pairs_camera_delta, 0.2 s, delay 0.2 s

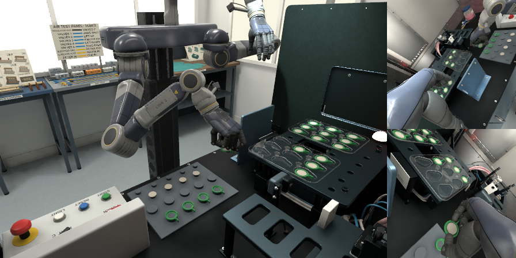R 103 66 729, 0 90 44, 85 23 -47, 16, tips 17 24 107, 17 68 108, 7 44 65, -10 41 58, -21 41 53. L 245 -295 931, 1 90 44, -16 -44 88, 96, tips 15 12 123, 21 -106 124, 4 -106 125, -13 -107 122, -28 -104 102. Base. Camera 1323, 0 -90 -44

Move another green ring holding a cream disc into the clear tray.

R: position x=+89 y=-18 z=-24 rotation rx=+0.3 ry=-0.7 rz=-0.8 grip=-15 thumb thumb_x=+0 thumb_y=+6 thumb_z=-2 index index_x=+1 index_y=-8 index_z=-3 middle middle_x=+0 middle_y=+1 middle_z=-2 ring ring_x=-1 ring_y=+1 ring_z=-1 little little_x=+0 little_y=+1 little_z=-2 | L: position x=+0 y=+0 z=+0 rotation rx=+0.0 ry=+0.0 rz=+0.1 | base forward=+0 left=+0 turn_left=+0.0
